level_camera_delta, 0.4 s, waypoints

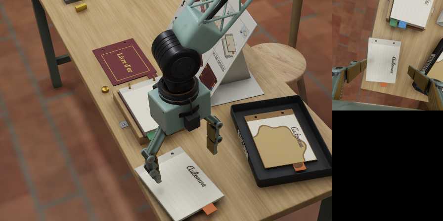R -7 1041 923, 3 100 1, 86 -3 51, 152. Camera 1130, -3 68 73, 100 5 0

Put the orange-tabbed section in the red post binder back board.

R481529489499498503500
